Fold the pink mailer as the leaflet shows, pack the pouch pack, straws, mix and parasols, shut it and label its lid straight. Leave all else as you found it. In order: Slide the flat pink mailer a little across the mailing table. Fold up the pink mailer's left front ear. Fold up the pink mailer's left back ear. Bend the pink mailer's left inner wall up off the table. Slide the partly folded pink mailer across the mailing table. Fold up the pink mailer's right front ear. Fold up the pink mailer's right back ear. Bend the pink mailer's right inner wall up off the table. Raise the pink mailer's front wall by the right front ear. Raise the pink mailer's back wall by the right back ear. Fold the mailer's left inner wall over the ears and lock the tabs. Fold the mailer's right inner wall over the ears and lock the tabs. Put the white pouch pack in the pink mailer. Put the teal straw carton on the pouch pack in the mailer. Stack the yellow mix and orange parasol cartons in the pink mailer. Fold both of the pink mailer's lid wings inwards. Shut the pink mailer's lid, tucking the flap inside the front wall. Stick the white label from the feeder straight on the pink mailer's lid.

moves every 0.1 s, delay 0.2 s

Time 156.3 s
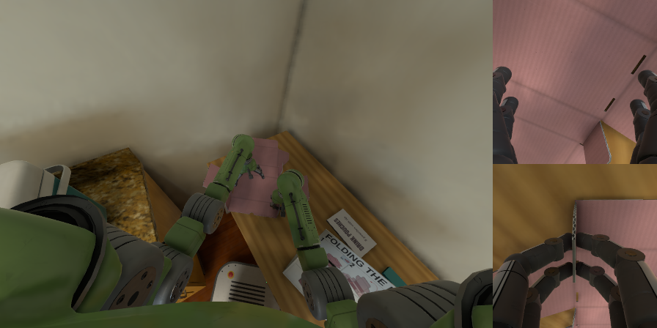C554 R540689328501600508401500512000t518494646i518506646m482505646r482493646e551630246 L503685363510599498404509475126t518574646i518426646m482426647r482574647e470619291

L502509497501511503500
L505518495502522505500
L506522494503524506500
L505520495503521505500
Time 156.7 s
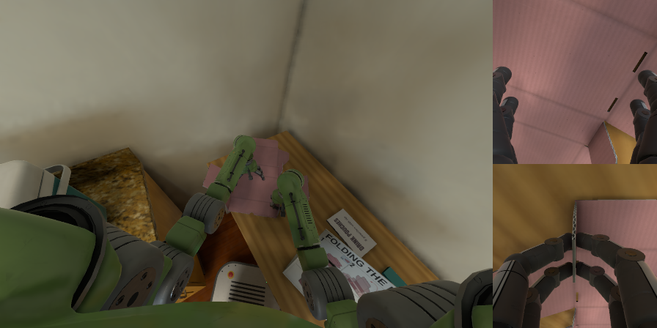C554 R540689328501600508401500512000t518494646i518506646m482505646r482493646e551630246 L504689362506600498401506491126t518574646i518426646m482426647r482574647e472621292

L503518496502515503500
R499499499 L501516497501509502500
L501515498
L500514499
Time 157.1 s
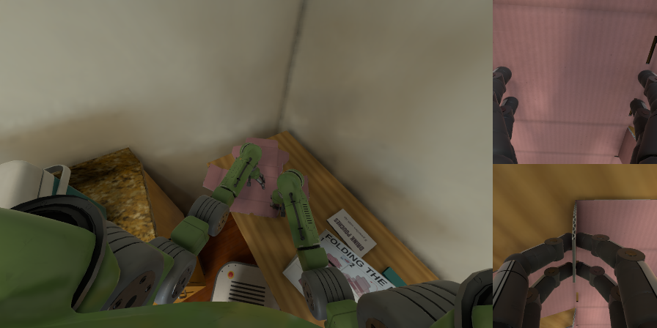C554 R540689328501600508401500512000t518494646i518506646m482505646r482493646e550630246 L506697361500600500401500514126t518574646i518426646m482426647r482574647e473624291

L499513499
L500511499
L500509498
L499509498
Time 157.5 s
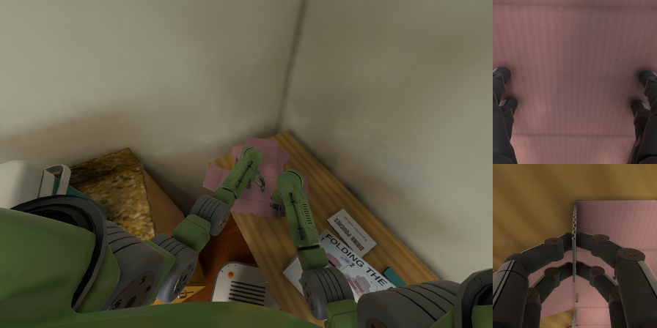C554 R540689328501600508401500512000t518494646i518506646m482505646r482493646e551630247 L506702361500600500401500515126t519574646i518426646m482426646r482575646e474625292

hold
Lr500498500
Rt500510494i500485492m500488494r500515492 Li500501501r500498501
Rt501517488i500490495m500506499r500494499 Lt499499502
Lr500498501
Rt500516489m500506499r500494499 Lt499498501
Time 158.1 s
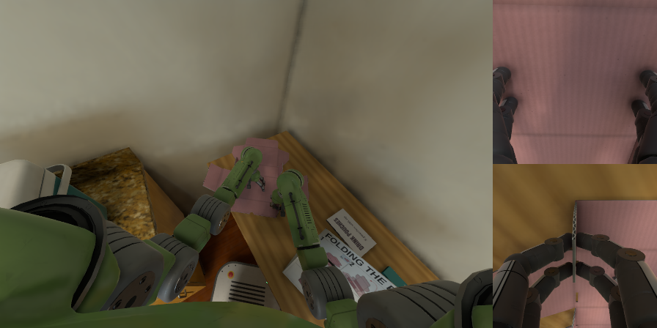C553 R540689329501600508401500513000t518494646i518507646m482506646r482493646e551630248 L506702362500600500401500515126t519575646i518426646m482426646r482575646e474625293

Rt500514491i500486494m500506499r500493500 Lr500497501
Rt500512492i500485493m500508500r500491501
Ri500486493m500511502r500490501 Lt499497501m500500501
hold
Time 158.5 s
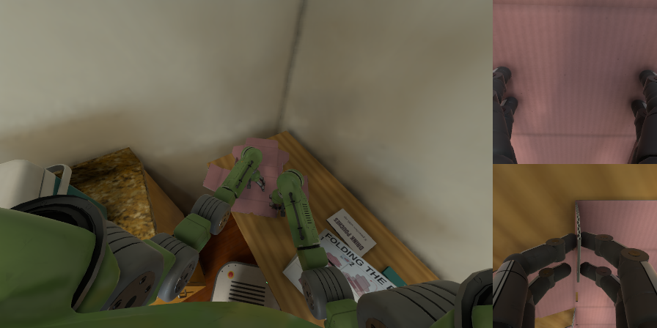C553 R540689329501600509401500512000t519497643i518511647m482514645r482486645e551630247 L506702362500600500401500515126t519575646i518425647m482426646r482575646e474624294

hold
hold
R503499501500501500500 Lm500501500r500497501
R505498502500503500500 Li500502500
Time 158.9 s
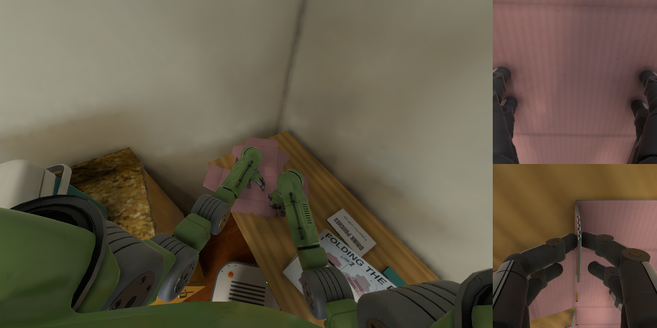C553 R540689329501600509401500512000t519497643i518511647m482523647r482477646e551630247 L506702362500600500401500515126t518575646i518425647m482425647r482574646e474624293

R504496506 Lt499497501
R501495509 Li500502501r500497502
R500494512 Lt500496501
R500493515 Lm500502500
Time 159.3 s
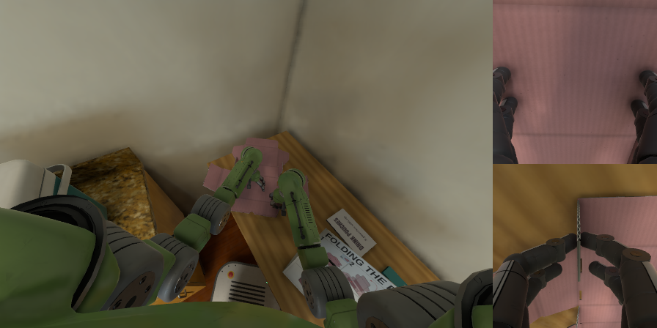C553 R541688330501600509401499515000t519497643i518511646m482523647r482477646e551630250 L506702362500600501401500515126t518575646i518425646m482425646r482574646e474624294

R500494517 Li500503501
R500494519 Lm500502501
R500495520
R501497521 Li500504502
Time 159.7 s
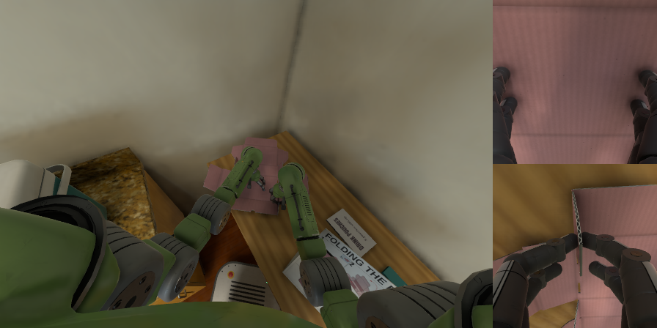C554 R541686336501600508401500515000t519498642i518511646m482523647r482477646e550628256 L506702363500600501401500514126t519574646i518425646m482426646r482574647e474624294

R502500521 Lt499497501i500505502
R503503521 Lm500503501
R503506520 Lr500497500
R502508518
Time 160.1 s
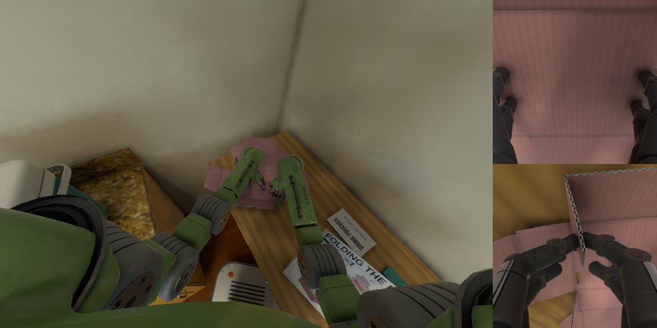C553 R542685344501600508401500515000t519499641i518512647m482523647r482477646e549627264 L506702363500600501401500514126t518573646i518424646m482425646r482574647e474624294

R502511515 Li500506502
R502512514 Lt499498502
R501513511
R501513508 Li500506503
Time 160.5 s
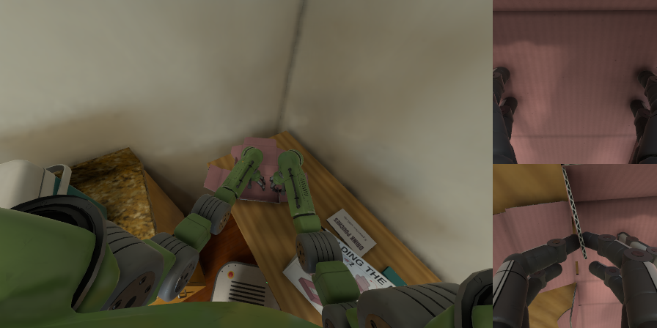C553 R543688352500600508401499515000t519500640i518513647m482523647r482477646e549626271 L507702363500600501401500514126t518574646i518425646m482425646r482574646e474624294

R501512505 Lt500498501
R500511503 Li500506503m500503502
Lr500498501
hold
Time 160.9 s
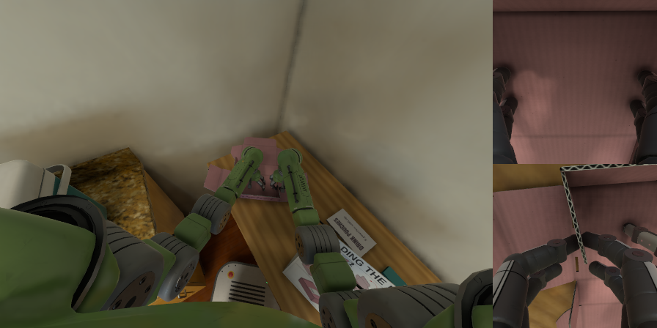C554 R543691356500600508401499515000t518500640i518513647m482523647r482477646e549626274 L507701362500600501401500514126t518574647i518425647m482426646r482573646e474624294

Lt499498500i500507502
Lm500503501
R500505498500500499500 L497508496r500499501
L498496498499499500500
L499482500499497500500
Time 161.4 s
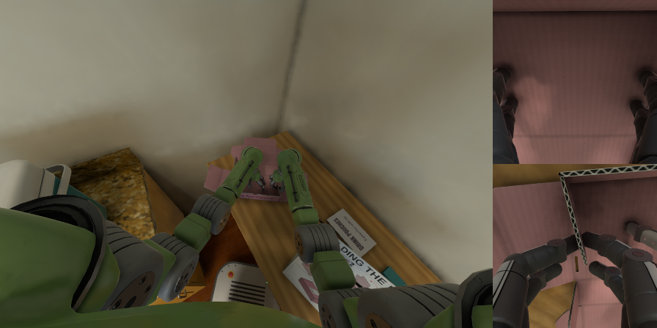C554 R543692356501600509401499515000t518500640i518513647m482523647r482477646e549626274 L507701362500600501401500514126t518574646i518426646m482426647r482573646e474624293

L501466502t501500500i500503501m500502500
L501456499t501502500i500497499m500499499r500501500
L499457492i500495499m500497499
L498464484i500495498r500501499
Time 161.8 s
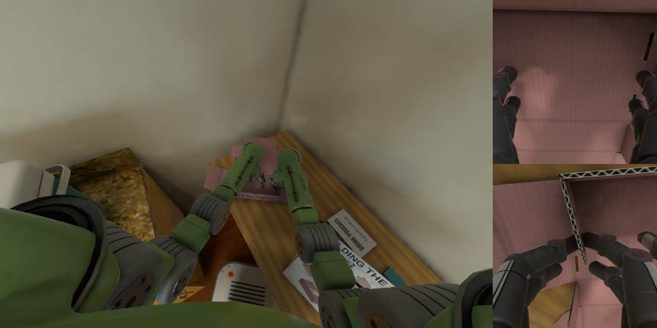C554 R544692355501600508401500515000t518500640i518513647m482523647r482477646e549626273 L507689362500600500401500511126t518573647i518431648m482429648r482573647e474621291

L496475472i500497499
L495487463
L495499461r500501500
L496511467
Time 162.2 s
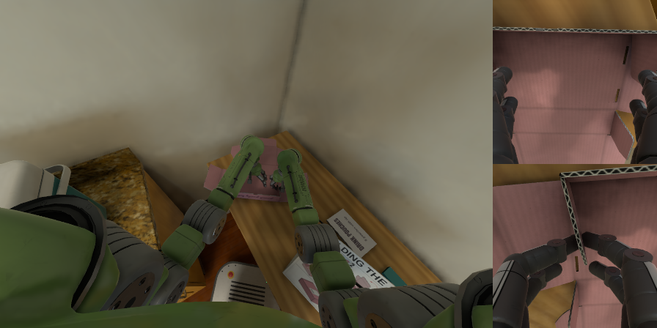C554 R544692356501600508401499515000t518500640i518513647m482523647r482477646e549626273 L505678351500600501401500511126t519574647i518426647m482426647r482573647e470620282

L498528482
R500505497 L500541496
L501541503
L500534504
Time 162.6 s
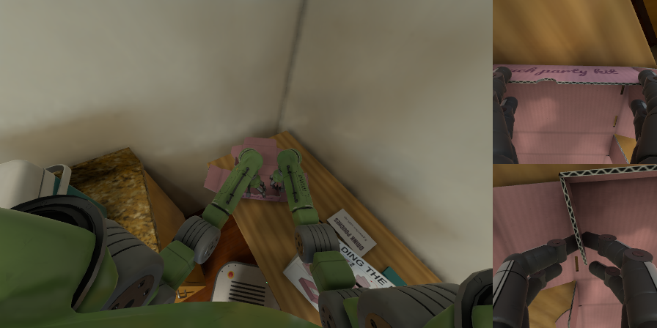C554 R544692356501600509401500515000t518500640i518513647m482523647r482477646e549626274 L505689343500600500401500511126t519574647i518426647m482426647r482574647e468625276

L500524502t500500499
L500517499
L500514499
L499512499
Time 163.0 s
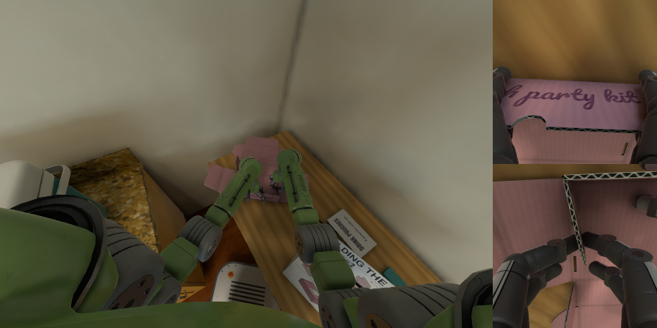C554 R544692356501600509401500515000t518500640i518513647m482523647r482477646e549626273 L505700344500600500401500511126t519574646i518426647m482426647r482574647e468628276

L499509499m500501500
Li500501500
hold
Lr500498501
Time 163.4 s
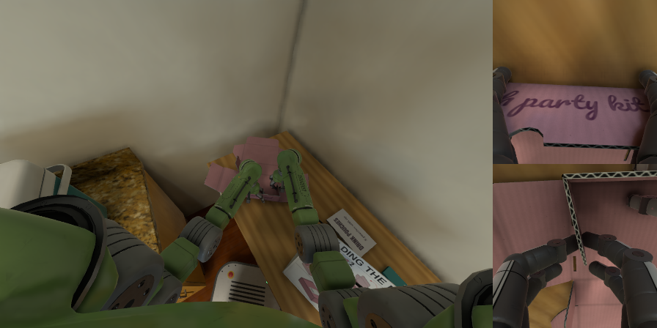C553 R544692357501600509401499515000t518500640i518514647m482523647r482477646e549626275 L505702345501600502401500512126t519574646i518426647m482425646r482576646e469629277

R500504498t500507496i500487495m500505500r500495500 Lr500497501
R501504502t500502499i500496499m500502500r500498500 Lm500502501
R503504506500501499500t500499500i500501500m500499500r500501500
R503503506i500501500m500499500r500501500 Lr500496501
R502501505t500498500i500502500m500501500r500499500
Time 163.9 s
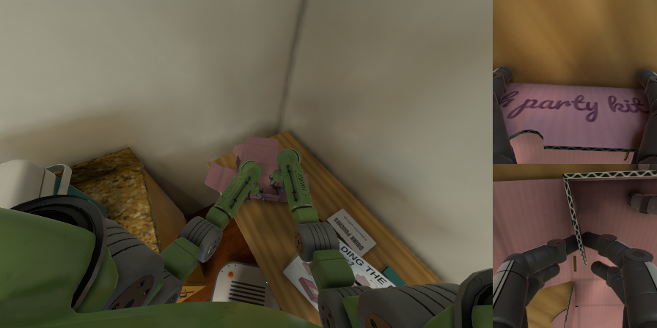C553 R544692358501600509401500515000t518499641i518515647m482526647r482475646e549626276 L505702345501600502401500511126t519574646i518427647m482425646r482576646e469629277

R504495513500500500500t500498500i500502500m500503500r500497500 Li500499500r500495502
R507489522t500491502i500507500m500506500r500494501 Lm500503501
R508488527t500483504i500509500r500493501
R507491527t500483504i500508499m500502499r500496500 Lm500503502
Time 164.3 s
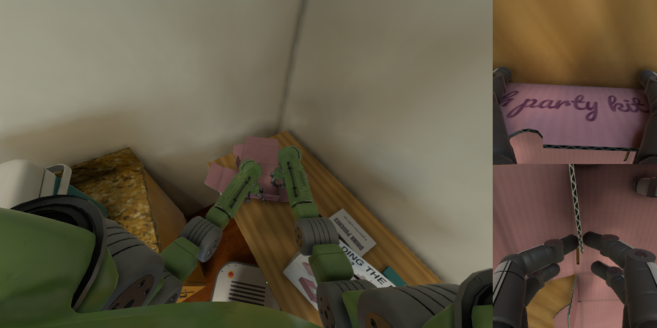C553 R546690363501600509401500516006t518495641i518518647m482527647r482473646e550623281 L505702345501600502401500511126t519574646i518425646m482425646r482576645e469629277

R506495526t500487503m500498499r500499500 Lr500494503
R505500525t500493502m500496500r500502500 Lm500504502
R504503524t500496501m500496500r500503500 Li500501500r500493503
R504503524r500504500
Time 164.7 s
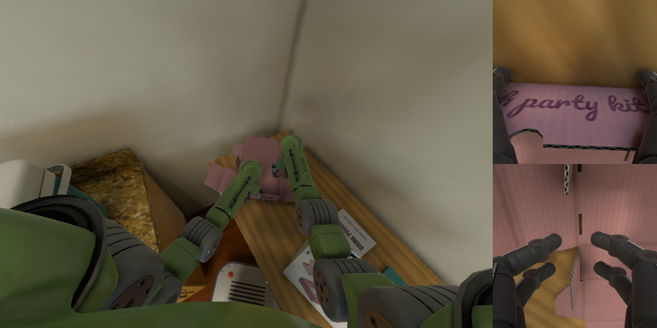C553 R549688374501600508401500516032t518477646i518525646m482528646r482470646e550616293 L505702345501600502401500511126t519574646i518425646m482425647r482576646e469629277

R503503524r500504500 Lr500493503
R503503523 Li500501500
R502502514r500502500 Lr500492504
R501500505 Lm500505502
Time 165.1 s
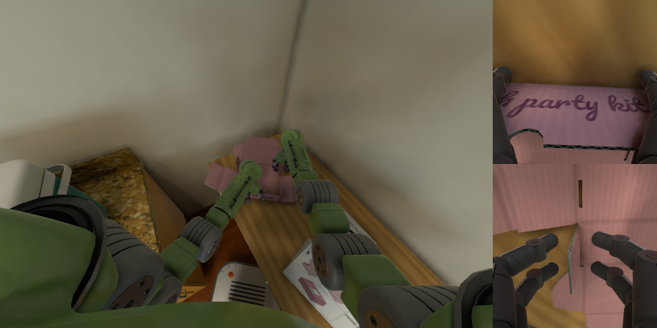C553 R550690384502600508401500516034t518476646i518525646m482526647r482474646e551608305 L505702345501600502401500511126t519574646i518427647m482425646r482575646e469629277

Li500499500r500492503
hold
hold
Lr500491503
